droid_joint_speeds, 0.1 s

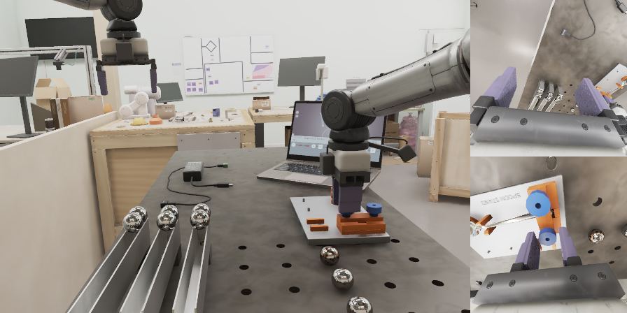R joints -17 43 -13 99 37 -71 121, 279 -415 1023, 0 0 -100, -97 25 0, 33. L joints 74 7 -97 74 77 -77 69, 542 -34 1242, 0 0 -100, 0 -100 0, 94. Torso joints 742. Base. Camera -298 -71 1262, 95 -22 -22, -23 -97 -4

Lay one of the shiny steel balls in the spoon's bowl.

[-0.43, 0.18, -0.17, 0.49, -0.18, 0.18, -0.35, 0.59, 0.00, 0.00, 0.00, 0.00, 0.00, 0.00, 0.00, 0.00, 0.000, 0.000, 0.000, 0.00]
